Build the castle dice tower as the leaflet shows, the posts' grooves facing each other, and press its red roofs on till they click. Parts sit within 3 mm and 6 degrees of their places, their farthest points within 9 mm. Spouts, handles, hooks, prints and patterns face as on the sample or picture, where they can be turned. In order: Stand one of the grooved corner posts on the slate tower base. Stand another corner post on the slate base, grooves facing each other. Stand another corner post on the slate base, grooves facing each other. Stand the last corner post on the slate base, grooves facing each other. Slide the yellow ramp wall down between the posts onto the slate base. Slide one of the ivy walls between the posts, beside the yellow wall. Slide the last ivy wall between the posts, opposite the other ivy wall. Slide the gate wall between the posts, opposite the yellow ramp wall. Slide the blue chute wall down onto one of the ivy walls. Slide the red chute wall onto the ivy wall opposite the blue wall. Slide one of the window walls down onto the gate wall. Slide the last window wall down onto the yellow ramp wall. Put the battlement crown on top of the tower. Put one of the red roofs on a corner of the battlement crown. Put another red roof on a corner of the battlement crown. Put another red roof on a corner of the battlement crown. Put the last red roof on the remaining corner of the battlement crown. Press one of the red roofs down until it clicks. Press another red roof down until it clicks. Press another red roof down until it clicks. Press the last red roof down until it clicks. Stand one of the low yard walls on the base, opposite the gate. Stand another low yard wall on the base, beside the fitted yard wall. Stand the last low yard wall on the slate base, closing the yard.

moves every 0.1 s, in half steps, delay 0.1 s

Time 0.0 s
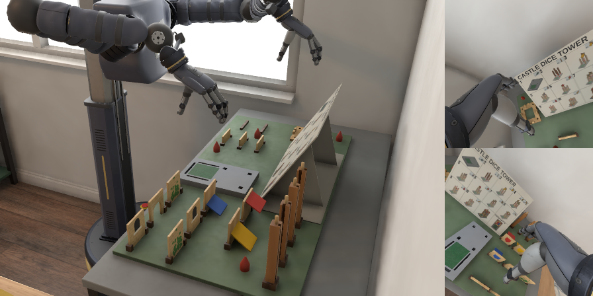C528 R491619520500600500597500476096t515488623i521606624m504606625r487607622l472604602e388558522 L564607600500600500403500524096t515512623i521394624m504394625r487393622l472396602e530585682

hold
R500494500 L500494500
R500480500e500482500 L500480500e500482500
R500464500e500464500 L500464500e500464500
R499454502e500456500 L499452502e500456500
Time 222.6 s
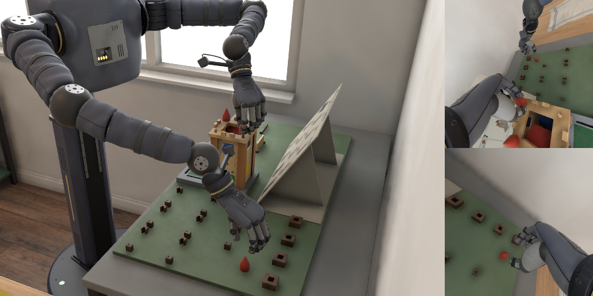C528 R519668452500600500591500459034t515522625i521571625m504572625r488572622l472573609e422597477 L518635532501600499465502594017t515469624i521437625m504436625r487442622l472440609e528578634

L500506500
hold
L500504500
L500506500
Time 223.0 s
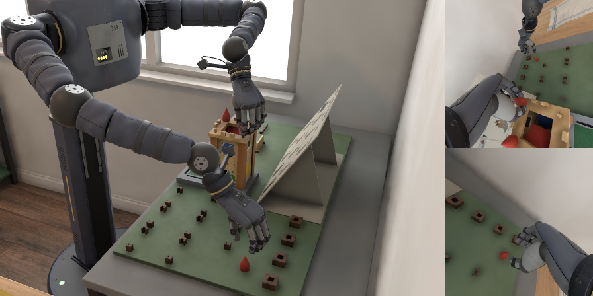C528 R519668452500600500591500459034t515522625i521571625m504572625r488572622l472573609e422597477 L518636532501600499465502594017t515469624i521437625m504436625r487442622l472440609e528579634

L499508502
L500510500
L500506500
hold
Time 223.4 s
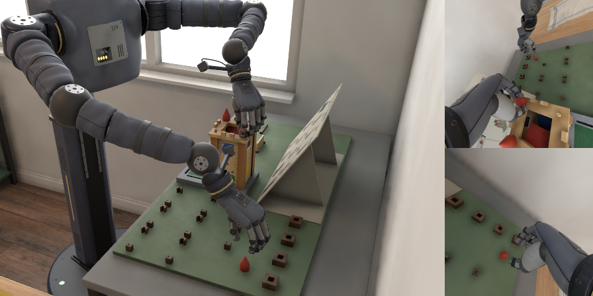C528 R519668452500600500591500459034t515522625i521571625m504572625r488572622l472573609e422597477 L518638532501600499465502594017t515469624i521437625m504436625r487442622l472440609e528580634

hold
Lt500496499i500503499m500501500
Lt501500500i500501500m500501500
Lt500502500i500499500m500498500r500498500l500498500
Lt500503500i500497500m500497500r500497500l500497500
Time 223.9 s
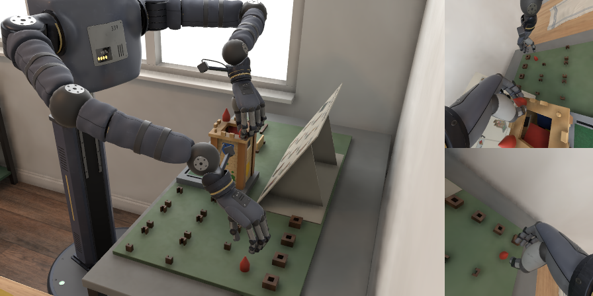C528 R519668452500600500591500459034t515522625i521571625m504572625r488572622l472573609e422597477 L518638532501600499465502594019t515470624i521436626m504436625r487442622l472439609e528580634

Lt500503500i500496500m500495500r500495500l500495500
Lt500506500i500494500m500494500r500491500l500491500
Lm500497500r500491500l500490500
Lr500492500
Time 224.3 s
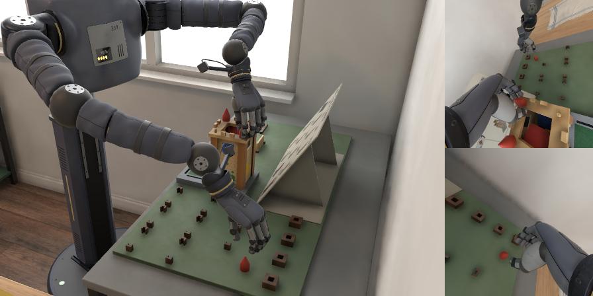C528 R519668452500600500591500459034t515522625i521571625m504572625r488572622l472573609e422597477 L518638532501600499465502594029t515475624i521431626m504430625r487434622l472432609e528580634

Lr500496500
Lm500499501
hold
hold
R500516500 L498484499
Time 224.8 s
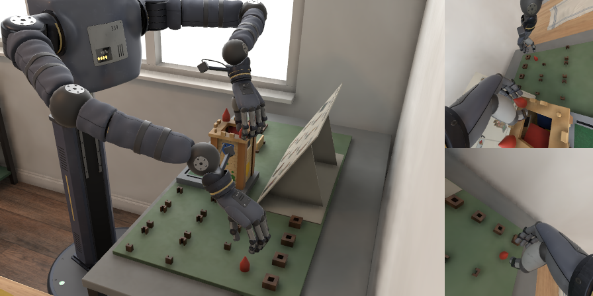C528 R519668452500600500591500459034t515522625i521571625m504572625r488572622l472573609e422597477 L519638532501600499465502594033t515477624i521429626m504429626r487429622l472427609e528580634

R500532500 L498466499
R501534503 L499448502
R501528503 L501438509502498501500
R500516500 L502448537502490501500
